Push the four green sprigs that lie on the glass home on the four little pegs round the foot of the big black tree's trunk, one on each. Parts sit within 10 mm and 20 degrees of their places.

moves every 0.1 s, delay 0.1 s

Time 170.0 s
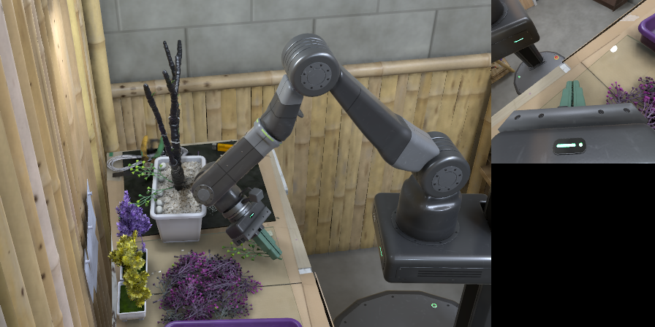C536 R516786546564568465452500412002e529668561

hold
hold
hold
hold
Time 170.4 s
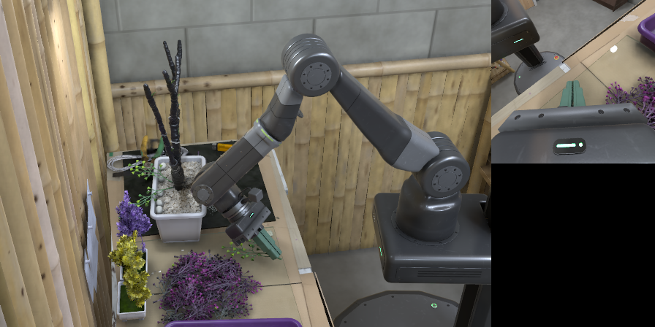C536 R515785546564568465452500412002e529668561

hold
hold
hold
R501486501
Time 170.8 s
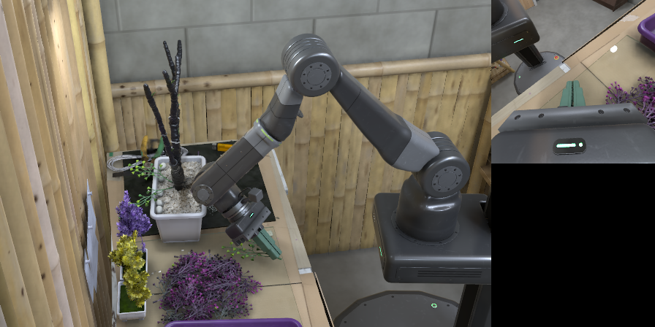C536 R515785546564568465452500412002e529668561

R499474502501502501500
R493474507503510501500
R487481513504519501500
R483486517505525502500
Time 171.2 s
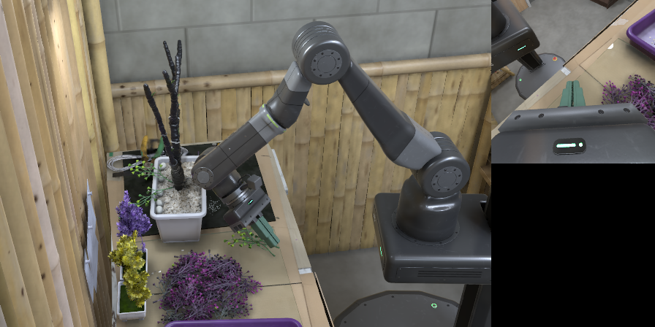C536 R513776548560570460443502418002e534662564

R481489519505528502500
R480490520505529502500
R479490520505529502500
R478489521505528502500
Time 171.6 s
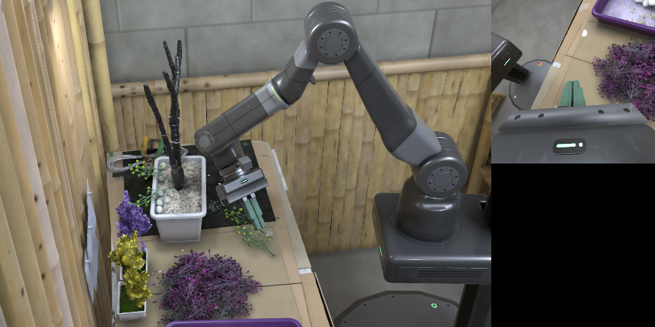C536 R504772556537575445414505449002e540656574

R478489521505528502500
R479490522505529501500
R479490523505529501500
R478489523504529502500
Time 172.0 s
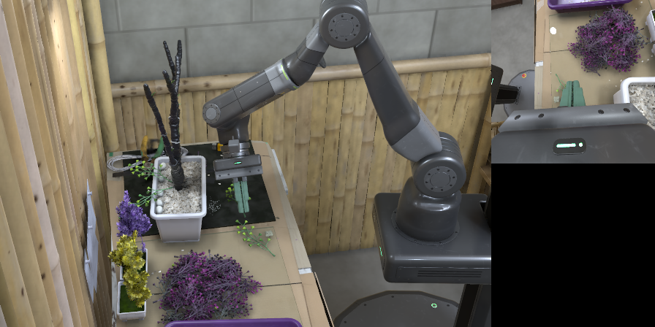C536 R494767566510580440401506491002e547651581

R478489524503529502500
R479489525503529502500
R479489525503529502500
R479488525502529502500
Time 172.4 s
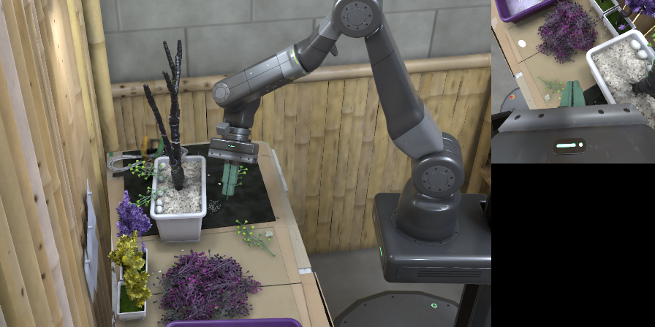C536 R485763577482582446407503535002e555647585

R479488526502529502500
R479489527501529503500
R479489526500528504500
R480490524500526504500
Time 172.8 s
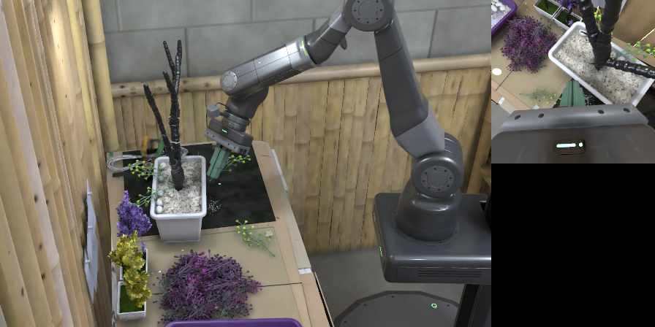C536 R475758589458582461431500572002e560644586

R482494521500524504500
R484505511499516503500
R486516501500508502500
R488518496
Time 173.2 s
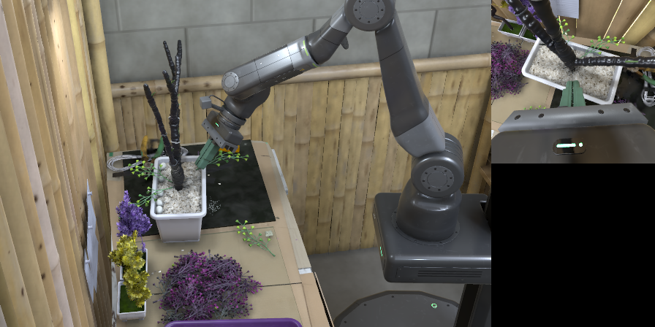C536 R467758596445579474455498589002e561644586

R492512495500501500500
R496506497
hold
hold
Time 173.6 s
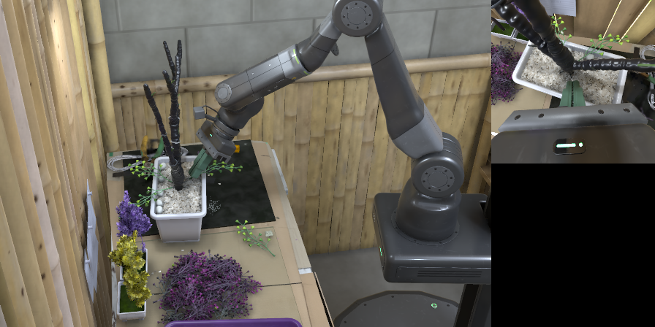C536 R463763594444579475457498590002e555647586

hold
hold
hold
hold
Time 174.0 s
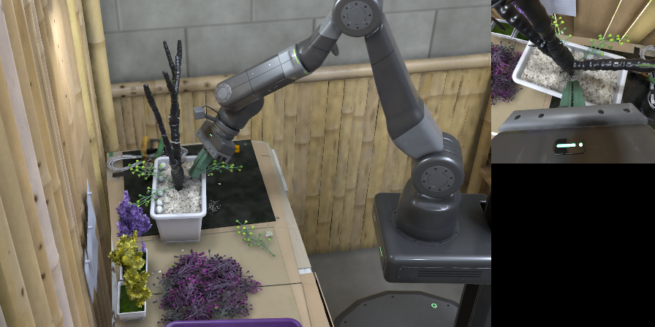C536 R463763594444579475457498590002e555647586

hold
hold
hold
hold
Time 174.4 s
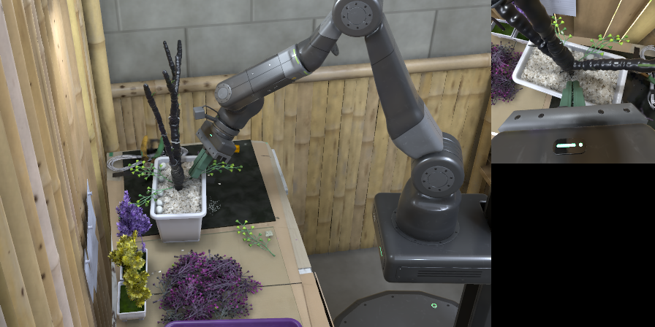C536 R463763594445579475457498590002e555647586

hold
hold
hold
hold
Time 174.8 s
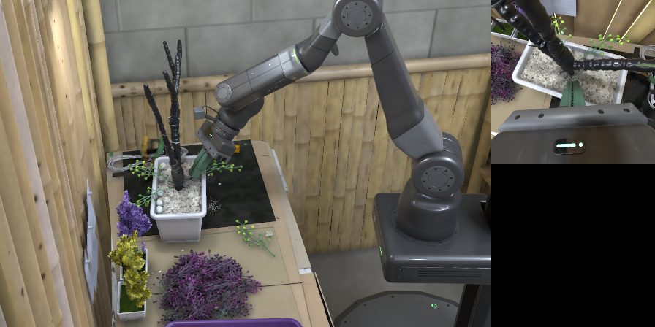C536 R463763594445579475457498590002e555647586

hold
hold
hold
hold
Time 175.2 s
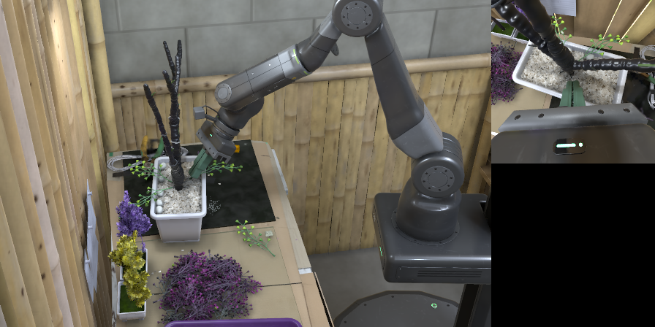C536 R463763594445579475457498590002e555647586

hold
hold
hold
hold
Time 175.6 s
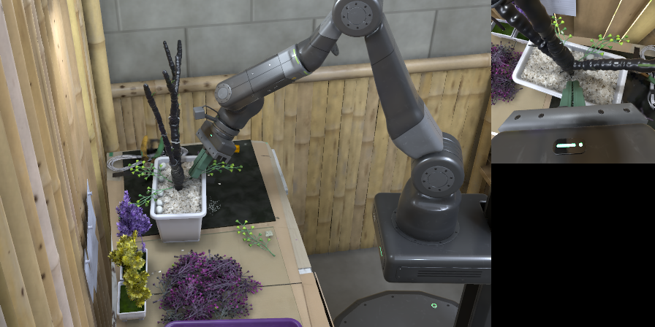C536 R463763594445579475457498590002e555647586

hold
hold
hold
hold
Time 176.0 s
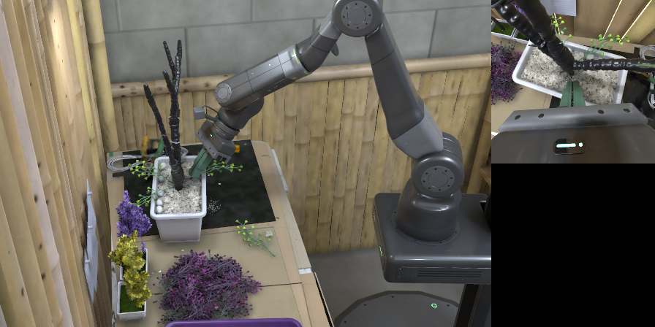C536 R463763594445579475457498590002e555647586

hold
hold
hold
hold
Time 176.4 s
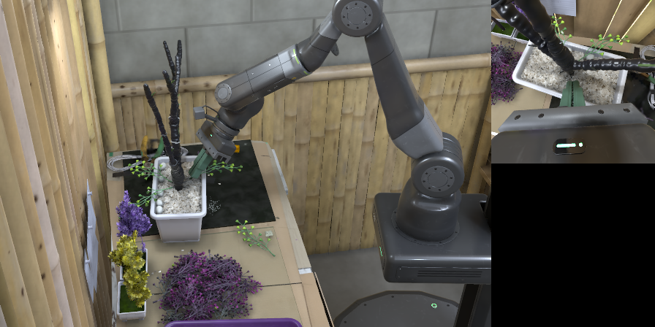C536 R463763594445579475457498590002e555647586

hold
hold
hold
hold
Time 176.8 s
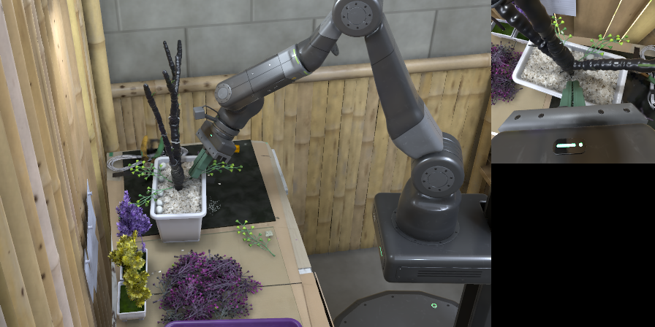C536 R463763594445579475457498590002e555647586

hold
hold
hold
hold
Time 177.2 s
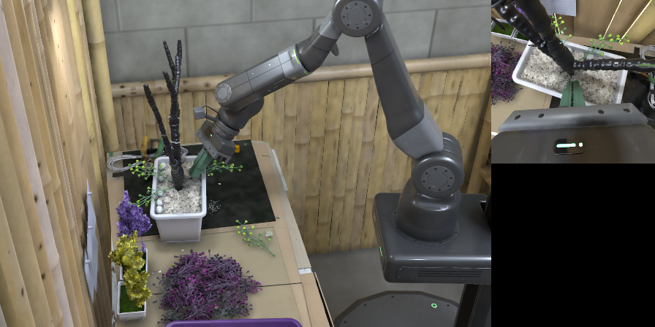C536 R463763594445579475457498590002e555647586

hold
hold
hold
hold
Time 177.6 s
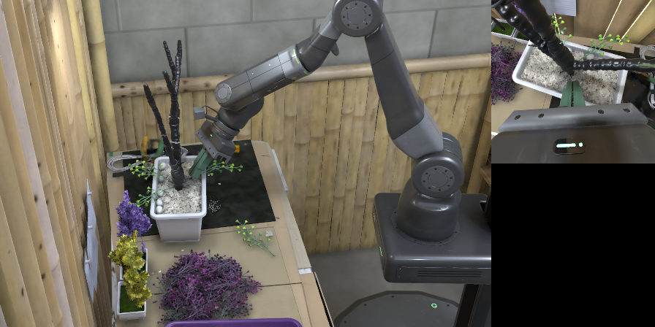C536 R463763594445579475457498590002e555647586

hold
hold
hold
R500500498
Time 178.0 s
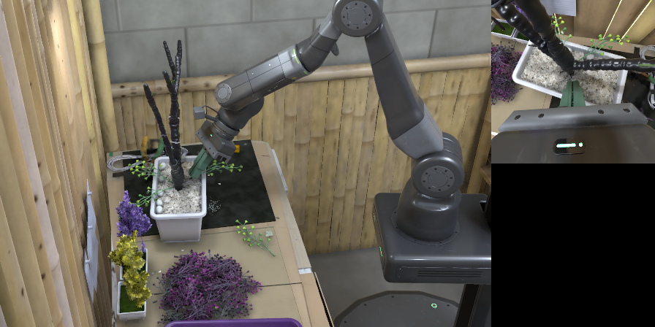C536 R463763594445579475457498590002e555647586

R498500496
R498500496
R499500498
R500500499
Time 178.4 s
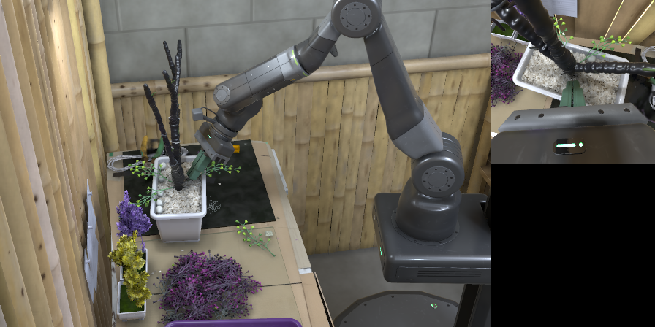C536 R463763593445579475457498590002e554647585

R499500498
hold
R499499498
R498500498
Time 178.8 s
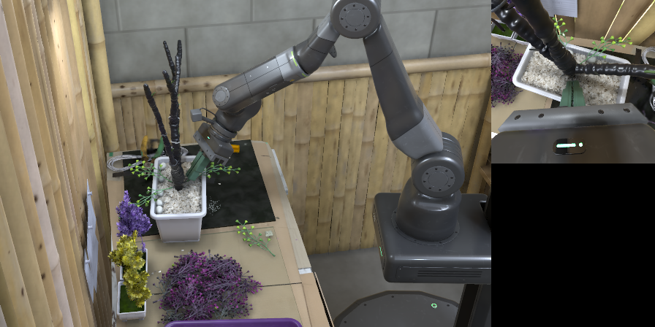C536 R462764593445579475457498590002e554647585

R498500497
R498500497
R496500496
R496500496
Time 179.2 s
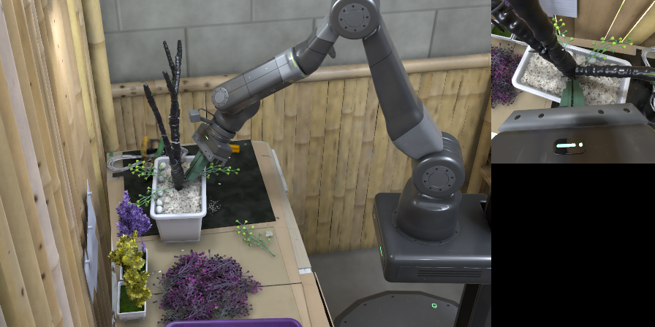C536 R461764592445580476457498590002e553648585

hold
hold
hold
R499500498
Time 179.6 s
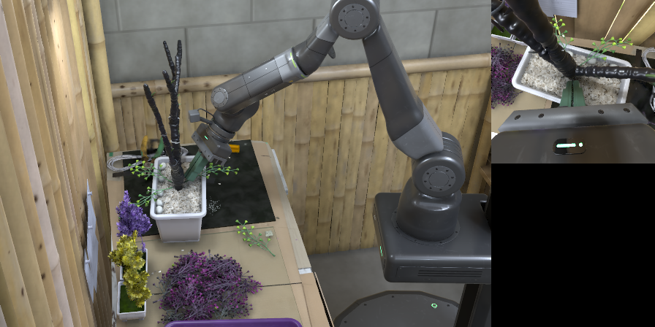C536 R461764592445580476457498590002e553648584

R500499499
R502499500
R503499500
hold
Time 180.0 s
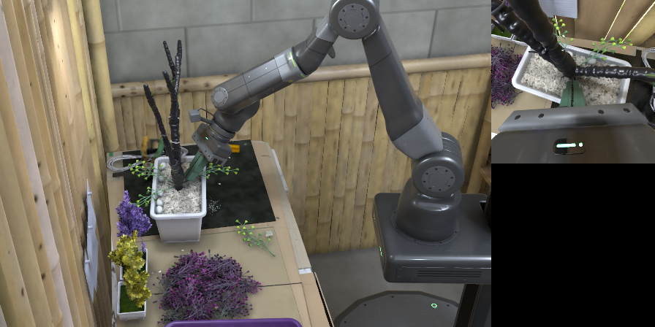C536 R461764592444579475457498590002e553648585

R503498500
hold
hold
hold
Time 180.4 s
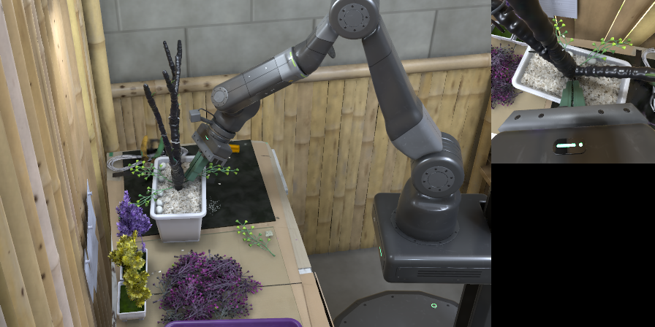C536 R461764592444579475457498590002e553648585

hold
hold
hold
hold
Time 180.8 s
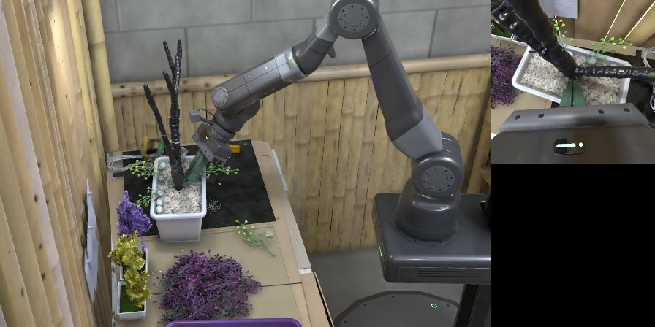C536 R461764592444579475457498590002e553648585

hold
hold
hold
R502499499
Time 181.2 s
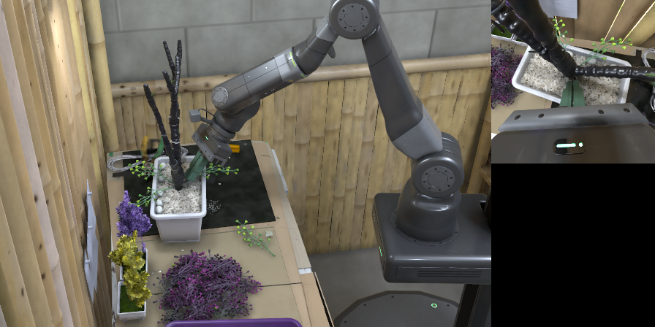C536 R461764592444579475457498590002e553648585

R501499499500500500511
hold
R501499499
hold
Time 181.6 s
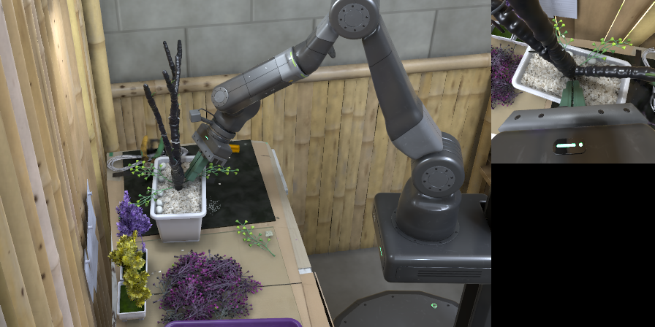C536 R461764592444579475457498590002e553648585

hold
hold
R502497500
R506487502
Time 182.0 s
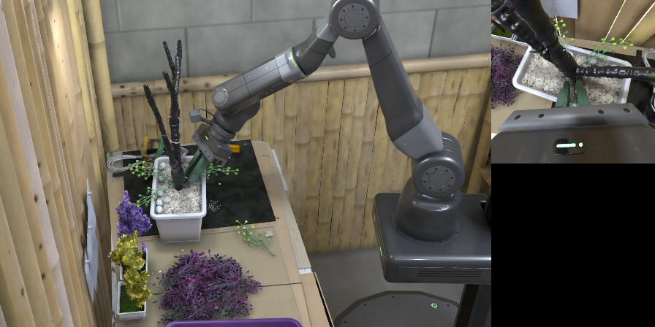C536 R461764592444579475457498590013e553648585

R511475505500500500519
R517464506500499500500
R521462503500496499500
R526476491501486497500
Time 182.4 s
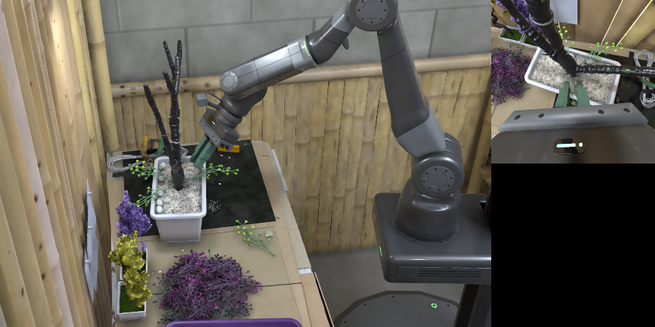C536 R467752594445579474455498589013e562643584

R530495480501476496500
R530510474500471496500
R528516472499470497500
R527519472498470498500
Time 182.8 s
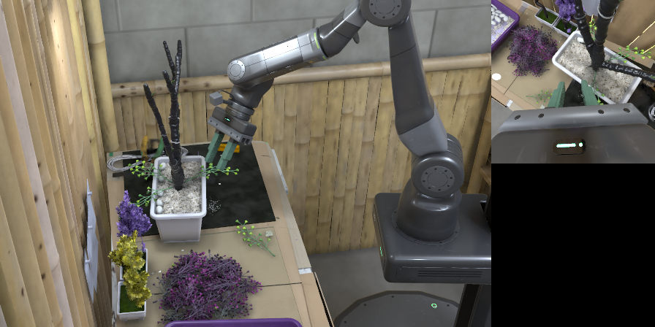C536 R479751585461582458427500568032e568640584

R527520472497470498500
R527519473496470499500
R527518474495470499500
R527518475495471500500
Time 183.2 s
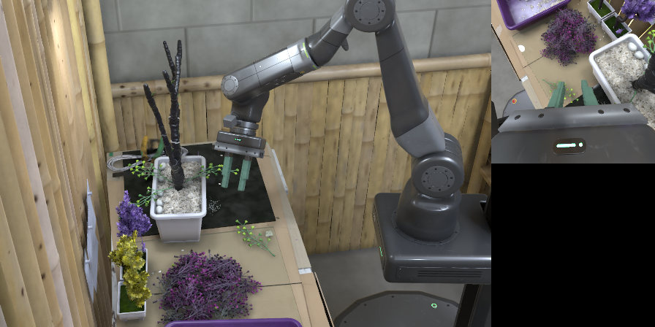C536 R490759573486580442404504529032e561644584

R527518475495471500500
R528517476494471500500
R527517477493471500500
R526517478493472500500
